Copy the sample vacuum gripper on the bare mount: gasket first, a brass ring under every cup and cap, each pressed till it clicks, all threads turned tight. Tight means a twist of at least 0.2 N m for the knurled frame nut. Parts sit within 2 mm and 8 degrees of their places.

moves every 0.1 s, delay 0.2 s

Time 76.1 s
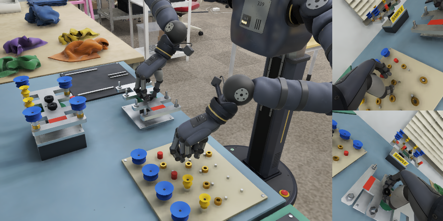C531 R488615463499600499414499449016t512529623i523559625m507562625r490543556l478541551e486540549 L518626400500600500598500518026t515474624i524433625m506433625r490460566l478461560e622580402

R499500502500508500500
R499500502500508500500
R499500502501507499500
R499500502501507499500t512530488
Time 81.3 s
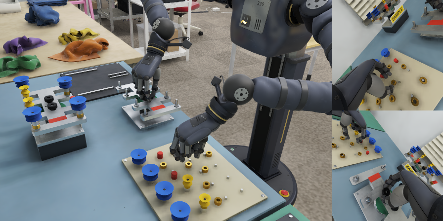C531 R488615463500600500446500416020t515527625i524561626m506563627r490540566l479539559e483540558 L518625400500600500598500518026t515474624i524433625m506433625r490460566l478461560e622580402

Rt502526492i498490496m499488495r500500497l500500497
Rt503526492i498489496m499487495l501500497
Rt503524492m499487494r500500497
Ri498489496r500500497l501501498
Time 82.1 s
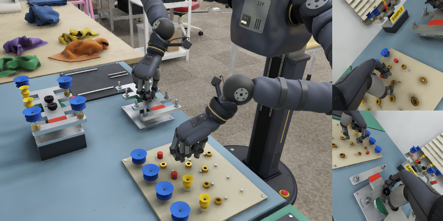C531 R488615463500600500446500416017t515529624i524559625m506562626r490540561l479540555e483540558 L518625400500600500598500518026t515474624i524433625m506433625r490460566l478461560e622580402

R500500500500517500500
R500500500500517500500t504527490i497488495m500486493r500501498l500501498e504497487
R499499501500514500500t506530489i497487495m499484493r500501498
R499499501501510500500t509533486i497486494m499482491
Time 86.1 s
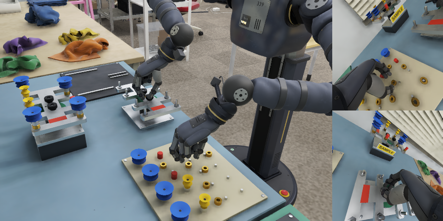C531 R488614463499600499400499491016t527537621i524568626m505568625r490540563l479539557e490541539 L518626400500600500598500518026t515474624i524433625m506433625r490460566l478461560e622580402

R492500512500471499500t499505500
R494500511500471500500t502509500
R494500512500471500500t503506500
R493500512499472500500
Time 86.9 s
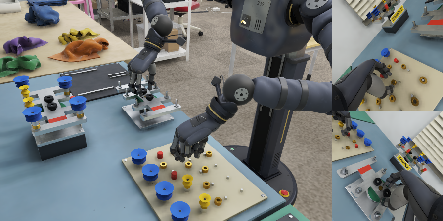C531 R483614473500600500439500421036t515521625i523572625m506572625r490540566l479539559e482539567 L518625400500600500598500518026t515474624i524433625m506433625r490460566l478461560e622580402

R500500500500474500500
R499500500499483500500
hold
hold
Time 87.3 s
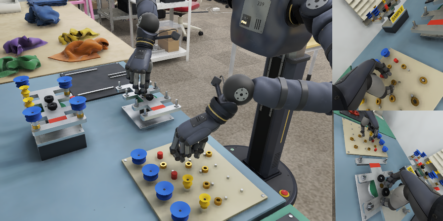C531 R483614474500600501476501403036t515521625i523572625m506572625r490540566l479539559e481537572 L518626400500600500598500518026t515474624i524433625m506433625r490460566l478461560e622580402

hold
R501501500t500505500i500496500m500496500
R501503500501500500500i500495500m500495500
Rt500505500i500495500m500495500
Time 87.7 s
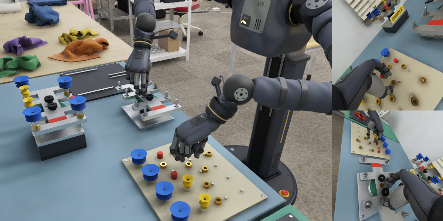C531 R482614474500600500481500402036t515521625i523572625m506572625r490540566l479539559e481538573 L518625400500600500598500518026t515474624i524433625m506433625r490460566l478461560e622580402

R500501500t500505500i500495500m500495500
Rt500505500i500495500m500495500
Rt500500499i500495500m500495500
Rt500499499i500495500m500498500
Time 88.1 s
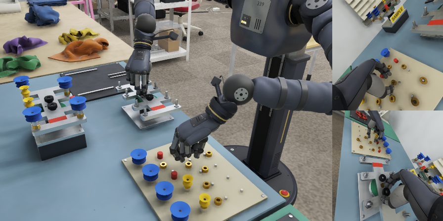C531 R483615474500600501482501402024t515527625i523566625m506566625r490540566l479539559e481538572 L518625400500600500598500518026t515474624i524433625m506433625r490460566l478461560e622580402

Ri500495500m500500499
Rt500508499i500498499m500497499r500500499
Rt501520495i499494497m500491497r500500497l500501498
Rt502525492i498491496m499489496l501500497
Rm499489495r500500497l501501497
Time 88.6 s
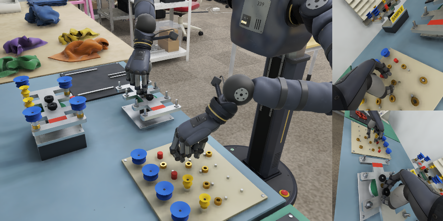C531 R483615473500600501482501402020t515527624i524561625m506563625r490540566l479539559e481538572 L518626400500600500598500518026t515474624i524433625m506433625r490460566l478461560e622580402

Ri498490497m499488495r500500497l501501498
Rt501525491i498488496m500487494r500500497l500500498
R499500499500501500500t502529489i498486495m500485493r500500497l500500498
R499500500500507500500t502531487m500484492r500500497l500500498e501495497
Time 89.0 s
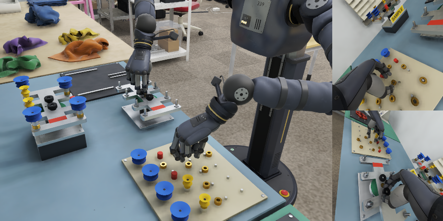C531 R483615474500600501482501402017t516529624i523560625m505562625r490540562l479540556e481538572 L518625400500600500598500518026t515474624i524433625m506433625r490460566l478461560e622580402

R499500500500513500500m499485493r500501497l500501498
R499500500500517501500t502528490i498488496m499486494l500501498
R499500500500518501500t502523492i498491497m500488495r500501498l500501498
R498500500500514500500t502526490i498489496m500486494r500501498
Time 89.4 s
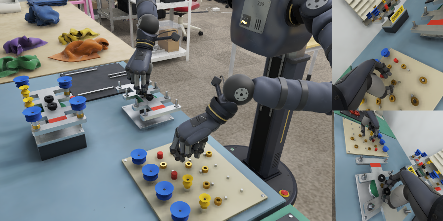C531 R483615474500600500469501405016t515530624i524559625m506562625r490540558l479540553e482537571 L518625400500600500598500518026t515474624i524433625m506433625r490460566l478461560e622580402

R498500500500509500500t502522493i498492497m500488495l500501499
R499500500500507500500t502525491i498490496m499486494r500501499
R499500500500507500500t503528489i498489495m499485493r499502499
R498500501500507500500t504531487i498488495m499483492
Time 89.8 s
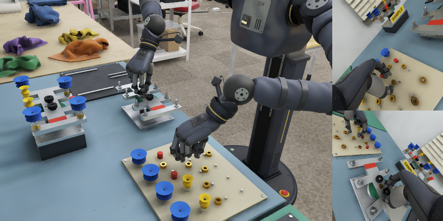C531 R483615473500600500452500412017t515529624i524559625m507563625r490541556l478542551e482538570 L518625400500600500598500518026t515474624i524433625m506433625r490460566l478461560e622580402

R498500501500507500500
R498500501501507501500t505531487
R498500501501507501500
R498500501500507500500
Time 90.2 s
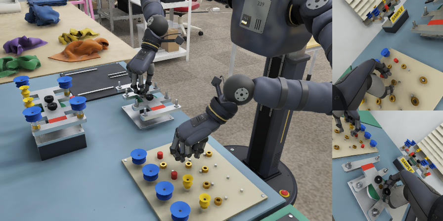C531 R483615473500600500443500418016t514530624i524558624m507563625r490543556l478542551e482538568 L518625400500600500598500518026t515474624i524433625m506433625r490460566l478461560e622580402

R498500501500507500500
R498500501500507500500
R499500501500507500500
R499500501500507500500
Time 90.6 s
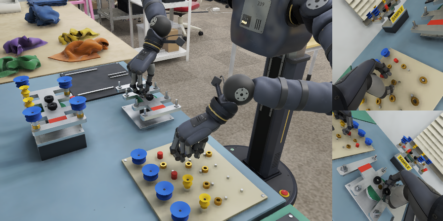C531 R483615473500600500435500424016t514530624i524558624m507563625r490543556l478542551e482539567 L518625400500600500598500518026t515474624i524433625m506433625r490460566l478461560e622580402

R498500501501507500500
R498500501501507500500t507531487m498482491
R498500501500507500500
R498500502500508500500
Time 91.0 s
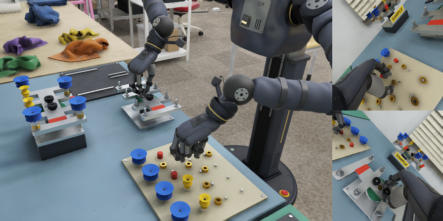C531 R483615473500600500428500431016t513530624i524558624m507563625r490543556l478542551e482539565 L518625400500600500598500518026t515474624i524433625m506433625r490460566l478461560e622580402

R498500502500508500500
R498500502501507500500
R499500502501507500500
R499500502500507500500
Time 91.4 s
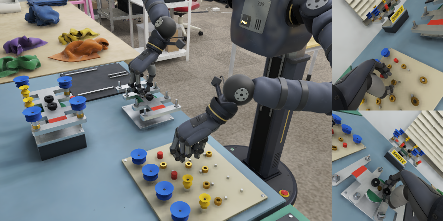C531 R483615473500600500421500439016t514530624i524558624m506563625r490543556l478542551e482539563 L518626400500600500598500518026t515474624i524433625m506433625r490460566l478461560e622580402

R498500502500508500500
R498500502501508500500t508531488m499481491
R498500502501507500500
R499500502500507500500
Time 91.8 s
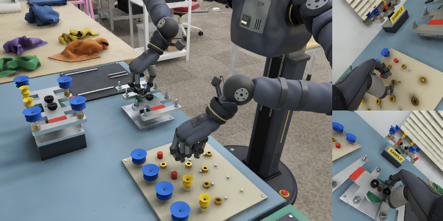C531 R483615473500600500415500447016t514530624i524558624m506563625r490543556l478542551e483540561 L518626400500600500598500518026t515474624i524433625m506433625r490460566l478461560e622580402

R499500503500508500500
R499500503501508500500
R499500503501508500500
R499500503501508500500
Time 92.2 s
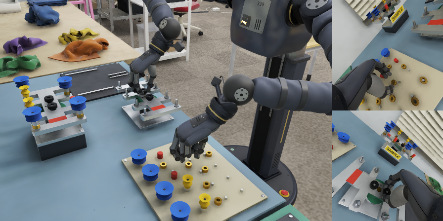C531 R482615473500600500410500456015t515530624i524558624m507563625r490543556l478542551e483540558 L518626400500600500598500518026t515474624i524433625m506433625r490460566l478461560e622580402

R499500503501508500500
R499500503500507500500
R499500503500507500500
R499500503501508500500
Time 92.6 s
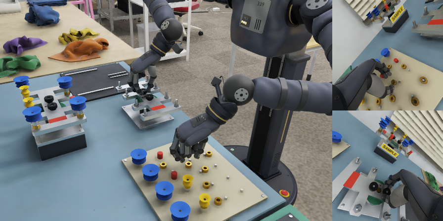C531 R482615473499600500406500465016t514530624i524558624m507564626r490543556l478542551e484540555 L518626400500600500598500518026t515474624i524433625m506433625r490460566l478461560e622580402

R499500504501508499500t503530487i497489496m498477489
R499500506501508499500t495520491i498490497m498476488
R502500507501507500500t494513494i498489496m497484493
R503500506501507500500t493514493i498488495e502496495
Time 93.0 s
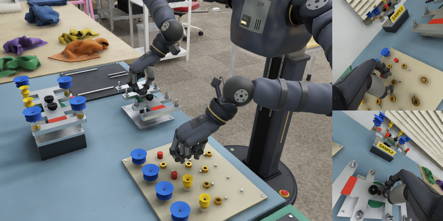C531 R481615472500600500403500475000t526549618i522554624m510559624r490543556l478542551e484540553 L518626399500600501598500518026t515474624i524433625m506433625r490460566l478461560e622580402

R504500506501507499500t493515493i498487495m496483493e502497495
R503500507501507499500i498486494m498482492
R503501507501507499500
Rt493516492i497485494m499482491
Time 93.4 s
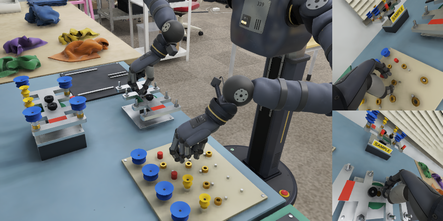C531 R481615472499600499401499486000t526548619i523555625m506560626r490543556l478542551e485540551 L518626399500600501598500518026t515474624i524433625m506433625r490460566l478461560e622580402

hold
Ri497486494m500482491
hold
Rt495515493
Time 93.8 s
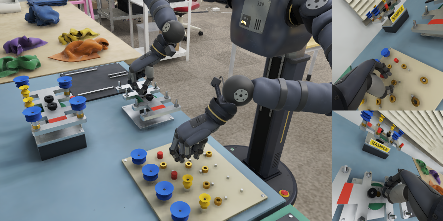C531 R481615472499600499400499491000t527549619i523554625m503558626r490543556l478542551e486540549 L518626399500600501598500518026t515474624i524433625m506433625r490460566l478461560e622580402

R505501506t494505497i499493496m504489494r500499502l500499501
R507500506t491486504i501507500m504504499r500498506l501499503
R507499505t489473506i501516501m503514500r500498509l501497506
R506498504501498499500t489470507i501515501m501514500l501498507
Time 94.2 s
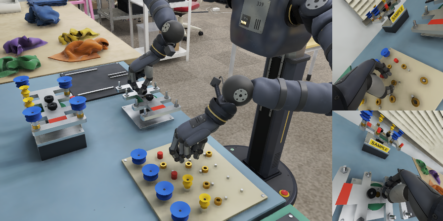C531 R481615473499600499400499491000t528550618i523555625m505558625r490542557l478541552e485540549 L517626399500600501598500518026t515474624i524433625m506433625r490460566l478461560e622580402

R505499505502487499500t487467506r500500504
R503503505502476499500t485472503r500500502l500500502
R500501502500470500500t493492500l500500501
R500500500500469500500t499503500m500499500
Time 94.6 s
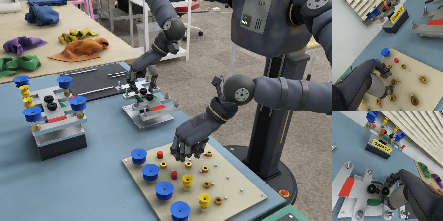C531 R483614474500600501402500478036t517520625i524571626m506572625r490540565l479539559e485539551 L518625400500600500598500518026t515474624i524433625m506433625r490460566l478461560e622580402

R501499500500470499500t502507500m500499500
R501499500500470499500t502506500
R500500500499470500500
R499500500499472500500
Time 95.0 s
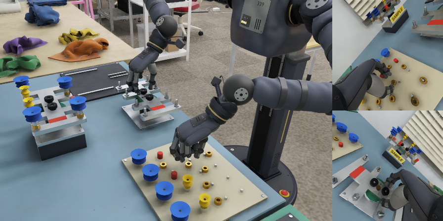C531 R483614474500600501422501438037t514520625i524571626m506572625r490540566l478539559e483538562 L518626400500600500598500518026t515474624i524433625m506433625r490460566l478461560e622580402

R500500501500483500500
R500499500500494500500
hold
hold
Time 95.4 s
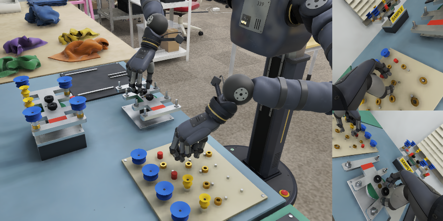C531 R482614474499600501446500416035t514522625i524571626m506572625r490540566l478539559e482538569 L518625400500600500598500518026t515474624i524433625m506433625r490460566l478461560e622580402

hold
R500503500499500499500t501504500i500495500m500496500
R500504499t501505500i500494500
R499503499t500505500i500494500m500495500
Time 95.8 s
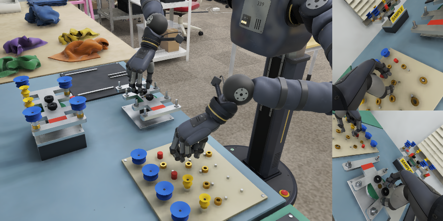C531 R482614474500600500446500416034t514522625i524571626m506572625r490540566l478539559e482538569 L518625400500600500598500518026t515474624i524433625m506433625r490460566l478461560e622580402

Rt500505500i500494500m500496500
Rt500505500i500494500m500496500
Rt500500499i500494500m500495501
Ri500498499m500495500
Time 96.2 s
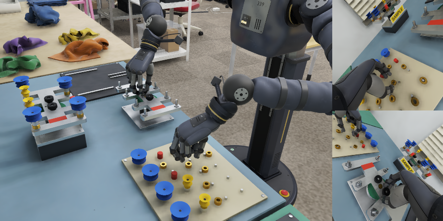C531 R482615473500600500446500416022t515527625i524563626m506565625r490540566l478539559e481539569 L518625400500600500598500518026t515474624i524433625m506433625r490460566l478461560e622580402

Rt500508498i499495498m500498499
Rt502522494i498491496m499494496r500500498l501501498
Rt502527491i498488496m499492495r500500497
Rt502525492m500491496l501500497
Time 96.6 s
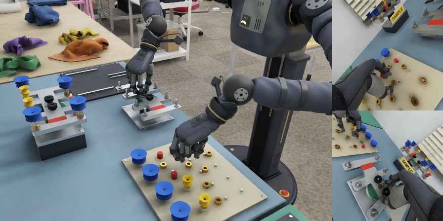C531 R482615473500600500446500416019t515527624i524560625m506563625r490540566l478539559e481539569 L518626400500600500598500518026t515474624i524433625m506433625r490460566l478461560e622580402

Ri498487496m500490496r500500497l501500498
Rt502526491i497486495r500500497l500500498
Rt503528490m499489495r500500497l500500498
R500499500500501500500t503533487i496484494m499486494r500500497l500500498
